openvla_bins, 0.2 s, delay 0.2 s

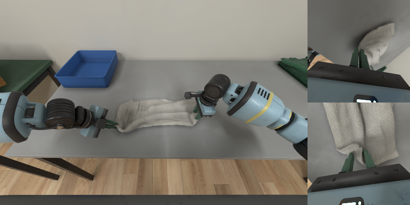R 218 59 602, -6 56 83, -6 -83 56, 30. L -176 100 522, 47 32 82, 30 -93 19, 5. Base. Head 0 49. Camera 517, 0 -66 -75

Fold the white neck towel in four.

128 129 127 128 128 128 45 128 128 128 128 128 128 0 128 128 128 128 128
